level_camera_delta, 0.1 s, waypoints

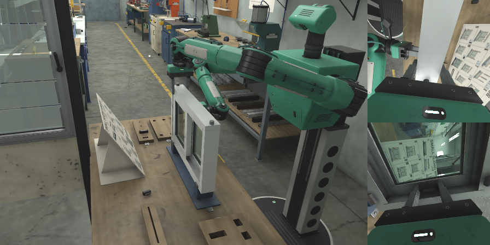R 3 573 1245, -95 -1 -30, 1 -100 0, 49. L -8 442 1233, 0 100 0, -96 0 -29, 56. Base. Camera 1577, 1 44 90, 100 -2 0

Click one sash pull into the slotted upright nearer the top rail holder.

R494500499499500499492 L500499500500499500490 B500500500
